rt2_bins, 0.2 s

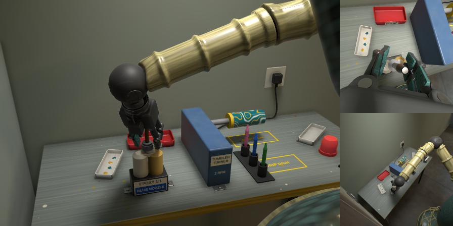R 707 -6 162, 40 -31 -86, -62 -79 0, 45. Camera -46 263 613, 83 -37 -43, -41 -91 -1

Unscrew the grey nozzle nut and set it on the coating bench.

0 125 127 128 128 127 43 153
